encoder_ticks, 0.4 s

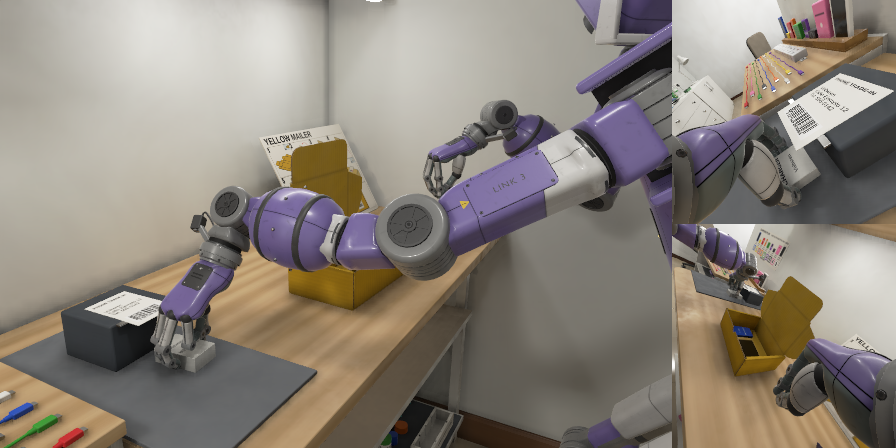R joints 44 46 0 125 66 -80 -7, 471 -217 942, 13 11 -98, 76 63 17, 0, tips 13 40 123, 22 48 125, 4 50 125, -12 51 122. L joints 82 26 -27 48 0 -90 93, 637 430 807, 10 -1 -99, 3 -100 1, 48, tips 15 -14 125, 24 -77 126, 6 -76 126, -10 -40 66. Torso joints 396. Base. Camera 84 930 1214, 48 -83 -28, -86 -50 0
2547,2568,2050,3468,2803,1136,1967,0,13,40,123,22,48,125,4,50,125,-12,51,122,2977,2339,1738,2592,2052,1024,3111,48,15,-14,125,24,-77,126,6,-76,126,-10,-40,66,396,0,0,2048

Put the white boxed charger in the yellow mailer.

2547,2568,2050,3468,2803,1136,1966,0,14,42,122,22,49,125,4,49,125,-12,52,122,2977,2339,1738,2592,2052,1024,3111,31,16,-29,123,23,-69,124,6,-69,123,-10,-40,62,396,0,0,2048
